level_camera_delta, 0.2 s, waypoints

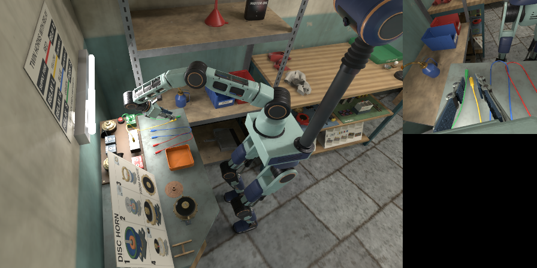R -139 959 949, 59 71 38, 54 1 -84, 30. Base. Camera 1017, 3 76 65, 100 -4 0

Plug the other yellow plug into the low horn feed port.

R505515500499500502493 B500500500
